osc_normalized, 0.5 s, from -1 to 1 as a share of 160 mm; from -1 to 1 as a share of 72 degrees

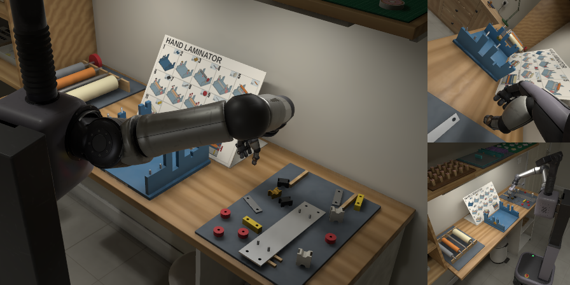R 445 -306 979, -2 -6 -100, 43 90 -7, 31, tips 13 18 104, 18 61 105, 3 62 105, -11 62 102. Base. Camera -654 -753 1779, 75 38 -54, 46 -89 2

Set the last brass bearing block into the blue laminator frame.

[0.071, -0.322, -0.235, 0.032, -0.016, -0.038, 0.18, 0.000, 0.000, 0.000, 0.000, 0.000, 0.000, 0.000, 0.000, 0.000, 0.000, 0.000, 0.000, 0.000, 0.000, 0.000]
